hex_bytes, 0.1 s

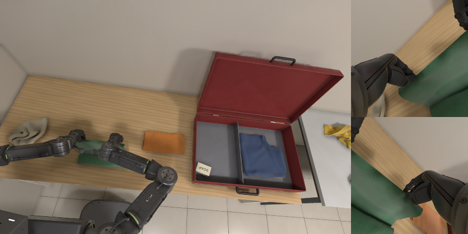R -221 1024 337, 0 100 4, 3 -4 100, 0, tips 12 39 101, 21 46 105, 3 48 105, -11 41 102, -23 42 92. L -396 1025 349, 1 100 4, -10 4 -99, 0, tips 12 -38 103, 18 -40 105, 3 -41 107, -11 -38 102, -23 -40 92. Base. Camera 1965, 11 89 45, 99 -12 0

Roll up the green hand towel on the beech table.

800800800800800800FFF800800800800800800800800800800800800800800800800800800800800800FFF800800800800800800800800800800800800800800800800800800
